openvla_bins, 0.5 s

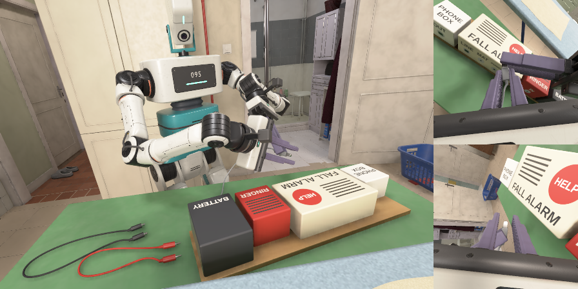R 208 29 588, 81 23 53, -27 96 -1, 28. L 188 17 616, 28 87 -41, -59 -18 -79, 15. Base. Camera 410, -9 -93 -36

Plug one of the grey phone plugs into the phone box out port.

108 126 95 109 118 131 55 154 132 138 137 147 121 0 128 128 128
